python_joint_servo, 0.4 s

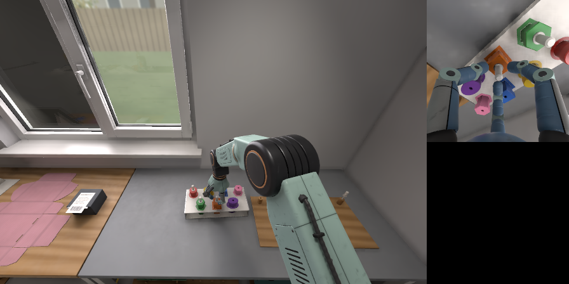R joints -20 45 84 1 46 -5, 534 211 125, -2 4 -100, 91 41 0, 34, tips 0 -25 146, 22 13 147, -22 13 147. Torso joints 310. Base. Camera 57 213 799, 81 3 -58, 4 -100 0
arm.servo_j([-0.350, 0.794, 1.460, 0.022, 0.811, -0.093])
arm.gripper.move(0.034)
arm.move_thumb(0.000, -0.025, 0.146)
arm.move_index(0.022, 0.013, 0.147)
arm.move_middle(-0.022, 0.013, 0.147)
torso.move(0.310)
base.move(0.000, 0.000, 0.000)

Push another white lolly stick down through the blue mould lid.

arm.servo_j([-0.340, 0.753, 1.467, 0.023, 0.845, -0.103])
arm.gripper.move(0.035)
